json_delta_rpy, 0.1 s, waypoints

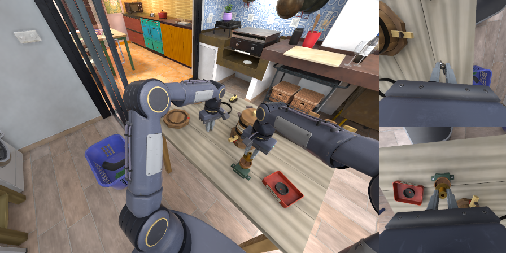R 466 -10 159, 0 0 -100, 30 95 0, 19. L 535 210 143, 0 0 -100, -85 53 0, 12. Base. Camera 44 42 657, 62 36 -70, 50 -86 0

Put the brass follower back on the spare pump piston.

{"right": {"position": {"x": -1.6, "y": -1.0, "z": -3.8}, "rotation": {"roll": 0.0, "pitch": -0.1, "yaw": 0.0}, "grip": 0.00}, "left": {"rotation": {"roll": 0.0, "pitch": 0.1, "yaw": -0.5}, "grip": 0.00}, "base": {"forward": 0.3, "left": 0.2, "turn_left": 0.0}}
